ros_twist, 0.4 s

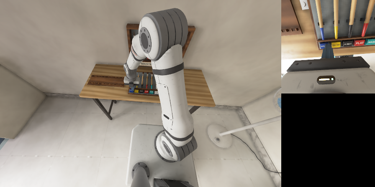R 450 254 33, -1 0 -100, -1 -100 0, 0. Base. Camera -6 156 655, 55 4 -83, 8 -100 0

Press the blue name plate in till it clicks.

twist: {linear: {x: 0.000, y: 0.022, z: -0.027}, angular: {x: 0.00, y: 0.00, z: 0.00}}
gripper: {position: 0.000}
cmd_vel: {linear: {x: 0.000, y: 0.000}, angular: {z: 0.000}}
